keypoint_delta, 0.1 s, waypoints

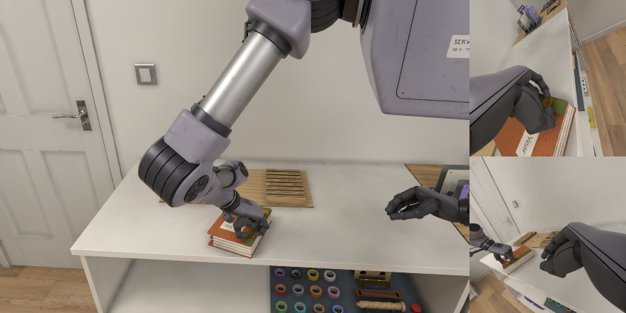R 391 496 635, -85 53 3, -8 -20 98, 4, tips 15 37 125, 21 57 125, 5 57 125, -12 57 122, -30 58 110. L 37 639 716, -1 100 1, -93 0 -38, 7, tips 15 -30 108, 22 -59 110, 5 -44 65, -12 -41 58, -27 -38 53. Base. Camera 690, -1 46 89, 100 2 0

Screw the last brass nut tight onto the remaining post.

R500500500500499504501501495t500500500i500500500m500499500r499501500l500500500 L501499499508500513498500483t501493498i499507496m500499498r500499498l500500499 B500500500
